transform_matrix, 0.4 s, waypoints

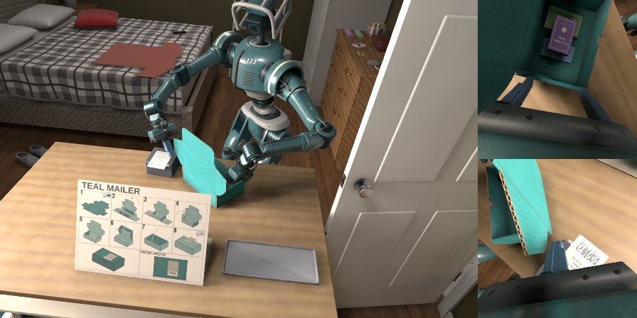R 562 119 117, -6 53 -85, 99 12 0, 0. L 422 393 98, 5 -35 -94, -99 -17 1, 91. Base. Camera 1018 1156 973, -49 -62 -61, -81 58 7
right matrix: -0.097 0.993 -0.064 0.562 0.842 0.117 0.526 0.119 0.530 -0.003 -0.848 0.117; gripper: 0.000
left matrix: 0.161 -0.986 0.052 0.422 -0.923 -0.169 -0.346 0.393 0.349 0.008 -0.937 0.098; gripper: 0.091
base: 0.000 0.000 0.000

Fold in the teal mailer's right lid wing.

right matrix: -0.097 0.993 -0.062 0.557 0.843 0.115 0.526 0.130 0.530 -0.001 -0.848 0.117
left matrix: 0.109 -0.993 0.033 0.420 -0.931 -0.114 -0.346 0.397 0.348 0.007 -0.938 0.071
